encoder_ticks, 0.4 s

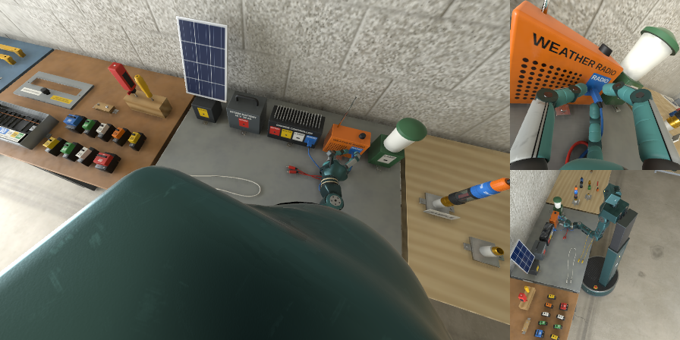R joints 7 3 81 89 -41 -3, 621 5 56, 99 -11 -7, -11 -99 7, 30, tips 0 -23 153, 20 11 152, -21 12 153. Torso joints 646. Base. Head 41 64. Camera 76 41 720, 33 29 -90, 66 -75 0
2132,2079,2969,3056,1583,2010,30,0,-23,153,20,11,152,-21,12,153,646,0,0,2048,2519,2778

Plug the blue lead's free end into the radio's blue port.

2115,2007,3140,2856,1577,2240,56,0,-37,153,26,15,152,-36,20,153,646,0,0,2048,2519,2778
